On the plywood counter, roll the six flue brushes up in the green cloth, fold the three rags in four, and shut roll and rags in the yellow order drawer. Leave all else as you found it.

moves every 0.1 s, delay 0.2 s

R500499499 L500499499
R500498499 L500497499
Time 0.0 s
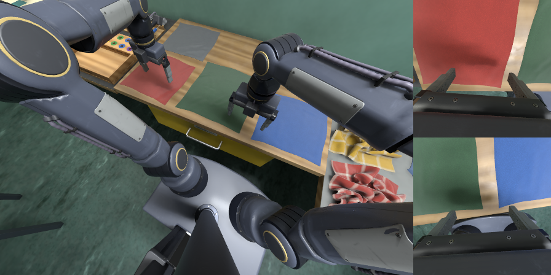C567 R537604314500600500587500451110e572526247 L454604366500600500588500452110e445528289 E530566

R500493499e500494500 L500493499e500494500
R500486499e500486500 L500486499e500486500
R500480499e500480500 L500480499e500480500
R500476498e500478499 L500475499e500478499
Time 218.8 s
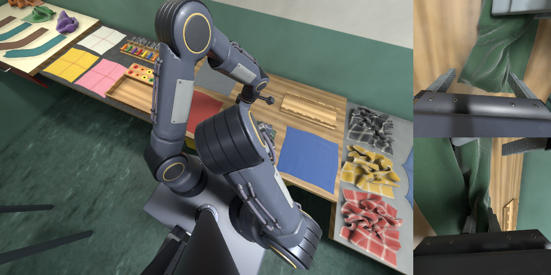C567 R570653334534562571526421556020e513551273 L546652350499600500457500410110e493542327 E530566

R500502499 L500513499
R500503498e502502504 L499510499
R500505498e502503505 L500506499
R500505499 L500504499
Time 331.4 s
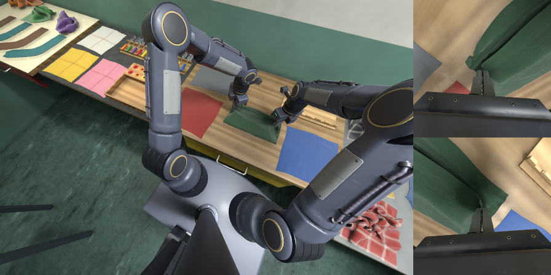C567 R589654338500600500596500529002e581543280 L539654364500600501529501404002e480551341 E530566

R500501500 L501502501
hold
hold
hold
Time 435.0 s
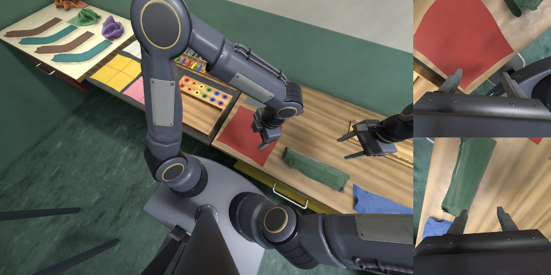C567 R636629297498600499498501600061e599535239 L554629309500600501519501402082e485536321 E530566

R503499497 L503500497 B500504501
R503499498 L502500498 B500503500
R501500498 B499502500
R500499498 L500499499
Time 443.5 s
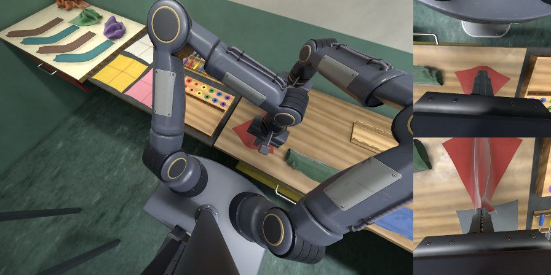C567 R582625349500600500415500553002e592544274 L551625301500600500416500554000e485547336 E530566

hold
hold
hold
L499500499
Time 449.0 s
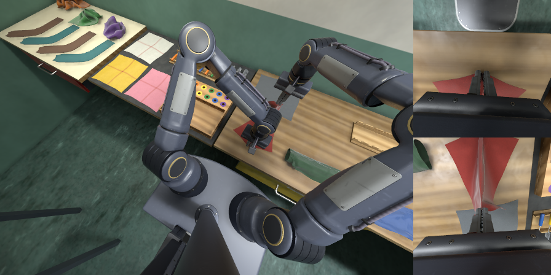C567 R582625349500600500415500553002e592544275 L555659312501600500416500554006e495562346 E530566

hold
hold
hold
hold
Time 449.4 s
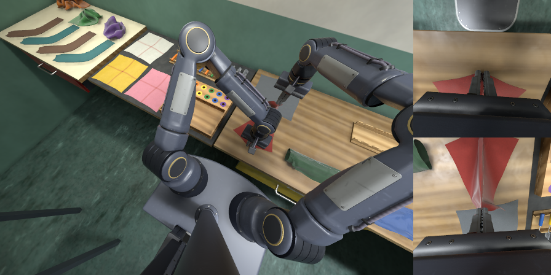C567 R582625349500600500416500553002e592544275 L555659312501600500416500554006e495562346 E530566

hold
hold
hold
hold
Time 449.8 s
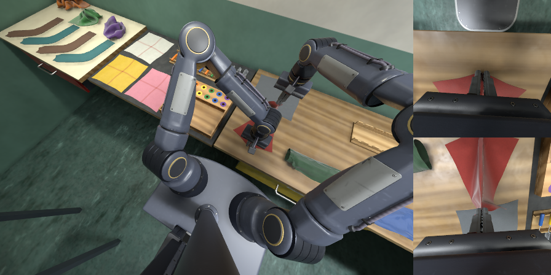C567 R582625349500600500416500553002e592544275 L555659312501600500416500554006e495562346 E530566

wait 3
L498502500499500501497
hold
L499502499500500500500
L499502499500500500504
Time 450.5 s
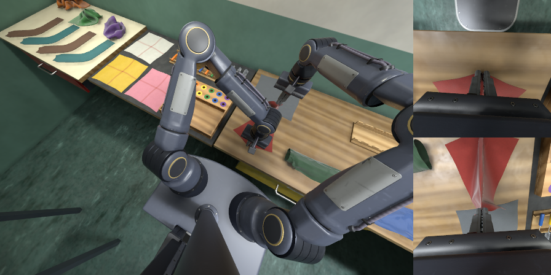C567 R582625349500600500416500553002e592544275 L554659312500600500416500554006e495562346 E530566

hold
L498502500500500501504
hold
hold
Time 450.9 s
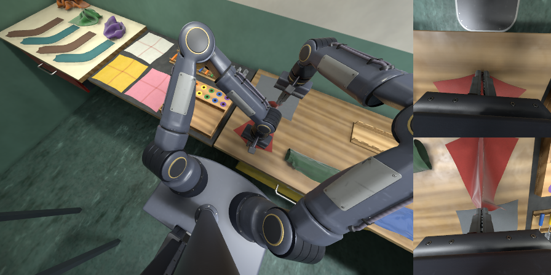C567 R582625349500600500416500553002e592544275 L554659312500600500416500554005e495562346 E530566

hold
hold
hold
hold
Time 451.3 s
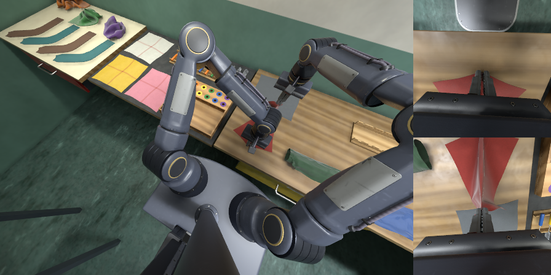C567 R582625349500600500416500553002e592544275 L554659312500600500416500554005e495562346 E530566

hold
L498501499500500500492
L498499499
L498496497
L498492496
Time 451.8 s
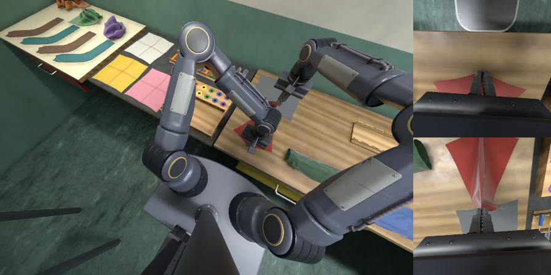C567 R582625349500600500416500553002e592544275 L554659312500600500416500555004e495562346 E530566

L497487495
L497483494
L496480493
L496478492
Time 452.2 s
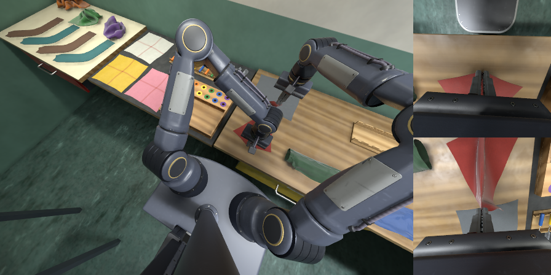C567 R582625349500600500416500553002e592544274 L553654310500600500416500554004e493559345 E530566

L496475490500499500500
L497472489
L496470489e491489493
L497471490e491491494
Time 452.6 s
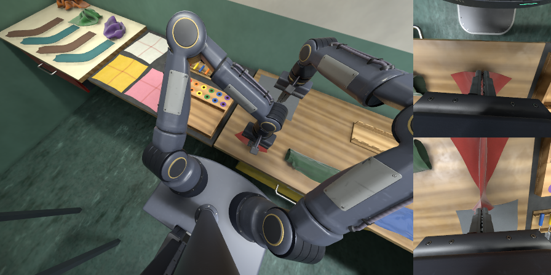C567 R582625349500600500416500553002e592544275 L552644306500600500416500554003e489554341 E530566

L498472492e492491494
L499475494
L500478495
L500481496
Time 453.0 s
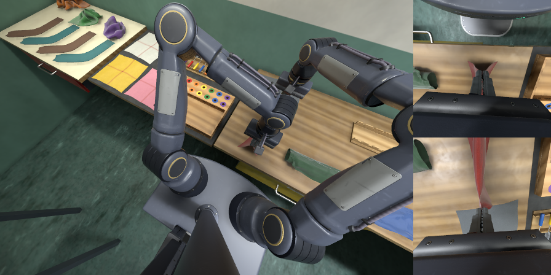C567 R582625349500600500416500553002e592544275 L551632303500600500416500554003e486549338 E530566

L500485496
L499489497
hold
hold
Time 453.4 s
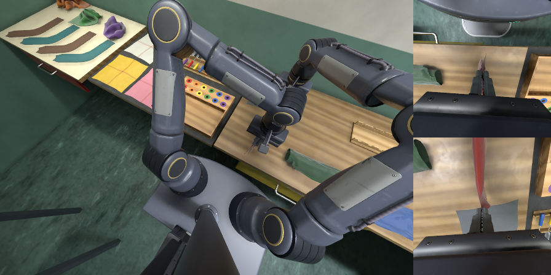C567 R582625349500600500416500553002e592544275 L551626302500600500416500554003e484547336 E530566

hold
hold
hold
L500499499
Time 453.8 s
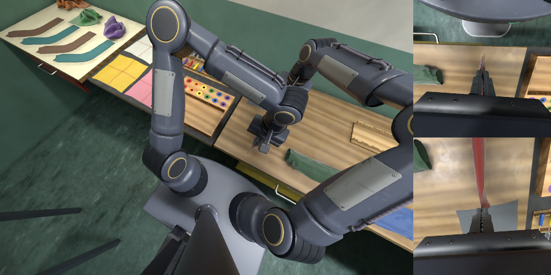C567 R582625349500600500416500553002e592544275 L551626302500600500416500554003e484547336 E530566

hold
hold
hold
hold
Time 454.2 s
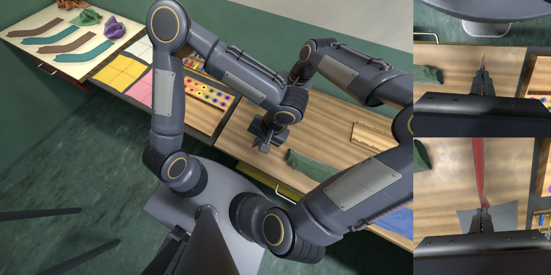C567 R582625349500600500416500553002e592544275 L552626302500600500416500554003e484547336 E530566

R497502500499500499500 L497503501500500499500
R494506502498500498500 L494506503499500498500
R491510505498501496500 L491509505498500497500
R490512506498501495500 L489512506497500496500
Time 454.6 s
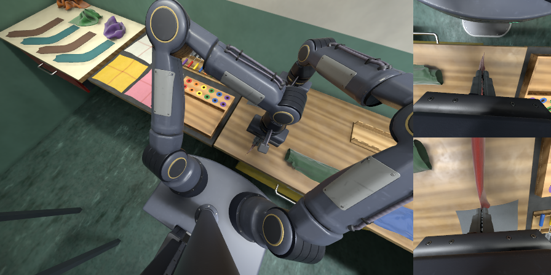C567 R581627350501600499415502553002e591545276 L550627302501600499416502554003e482547337 E530566

R486515508497500495500 L486516507497500495500
R484517509497499496500 L485517509497500495500
R484518510498500496500 L484518510497500496500
R484518510498500496500 L484518510498500496500
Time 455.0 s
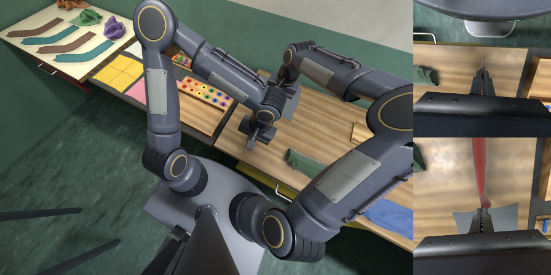C567 R576633353508600495416509553002e587549284 L545633306508600495416509554003e474548339 E530566

R484518510498500496500 L483518509498500496500
R483519509498500497500 L483519509498500497500
R483519509499500497500 L483520510498500497500
R484519509499500497500 L484519510498500497500
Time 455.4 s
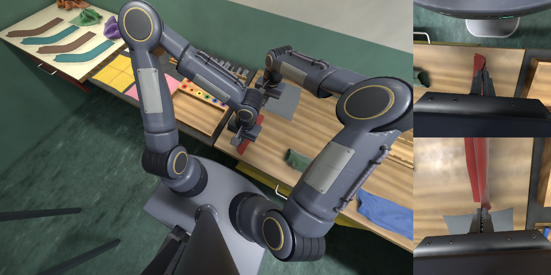C567 R569641358513599492417516553002e580554292 L538641310513599491417515553003e465550341 E530566

R484519509499500498500 L484519509e483510507
R484519510499500498500 L484519509499500498500
R484518510499500498500 L484518509499500498500
R484516509 L484515510
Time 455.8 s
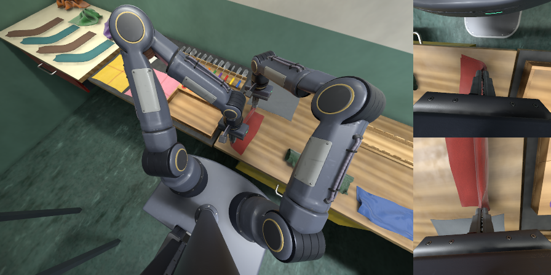C567 R562649362516598490417519553002e574561299 L532650314516598489417520553003e457554343 E530566

R486512508 L486512508
R488508507 L489509507
R491506505 L491506505
R494504503 L494504503
